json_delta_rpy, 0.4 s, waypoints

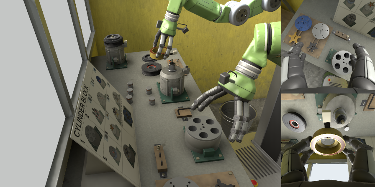R 573 -205 211, 33 -7 -94, 21 98 0, 77, tips 19 -48 147, 18 46 146, -18 46 147, -18 -47 147. L 592 289 199, 54 9 -84, 21 -98 3, 126, tips 18 74 147, 18 -74 147, -18 -74 147, -18 74 147. Base. Camera 899 689 637, -19 -80 -57, -96 29 -8

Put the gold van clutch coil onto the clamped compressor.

{"right": {"position": {"x": -38.2, "y": 42.3, "z": -2.5}, "grip": 0.50, "thumb": {"thumb_x": -0.1, "thumb_y": 15.8, "thumb_z": -1.0}, "index": {"index_x": 0.0, "index_y": -27.6, "index_z": -4.0}, "middle": {"middle_x": 0.0, "middle_y": -27.8, "middle_z": -3.9}, "ring": {"ring_x": 0.0, "ring_y": 30.6, "ring_z": -4.8}}, "left": {"position": {"x": -0.3, "y": 0.1, "z": 0.2}}, "base": {"forward": -0.1, "left": 0.0, "turn_left": 0.0}}
